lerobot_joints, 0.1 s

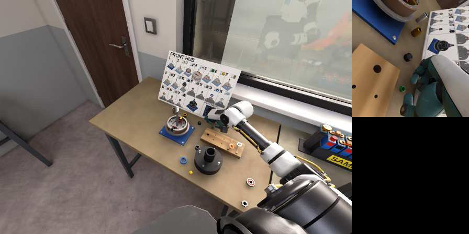R joints -1 48 96 51 -55 -24, 453 -470 15, 8 -19 -98, 91 41 0, 10, tips 17 29 107, 18 65 108, 6 43 74, -10 40 66, -22 39 60. Torso joints 400. Base. Head -27 46. Camera 68 -42 653, 61 -31 -73, -45 -89 0
{"j1.pos": -0.7, "j2.pos": 47.7, "j3.pos": 96.4, "j4.pos": 50.5, "j5.pos": -54.6, "j6.pos": -24.2, "grip.pos": 10, "thumb_x.pos": 17.3, "thumb_y.pos": 29.2, "thumb_z.pos": 106.9, "index_x.pos": 17.8, "index_y.pos": 64.6, "index_z.pos": 107.7, "middle_x.pos": 6.1, "middle_y.pos": 43.3, "middle_z.pos": 74.3, "ring_x.pos": -9.9, "ring_y.pos": 40.0, "ring_z.pos": 66.5, "little_x.pos": -21.5, "little_y.pos": 39.0, "little_z.pos": 59.8, "t1.pos": 399.9, "forward.pos": 0.0, "left.pos": 0.0, "turn_left.pos": 0.0, "pan.pos": -27.0, "tilt.pos": 46.1}

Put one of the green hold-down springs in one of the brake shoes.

{"j1.pos": -0.8, "j2.pos": 46.4, "j3.pos": 95.8, "j4.pos": 49.6, "j5.pos": -54.2, "j6.pos": -24.8, "grip.pos": 10, "thumb_x.pos": 17.3, "thumb_y.pos": 28.4, "thumb_z.pos": 106.7, "index_x.pos": 17.8, "index_y.pos": 64.7, "index_z.pos": 107.7, "middle_x.pos": 6.0, "middle_y.pos": 43.3, "middle_z.pos": 74.4, "ring_x.pos": -9.9, "ring_y.pos": 40.1, "ring_z.pos": 66.6, "little_x.pos": -21.1, "little_y.pos": 39.7, "little_z.pos": 59.3, "t1.pos": 399.9, "forward.pos": 0.0, "left.pos": 0.0, "turn_left.pos": 0.0, "pan.pos": -27.0, "tilt.pos": 46.1}
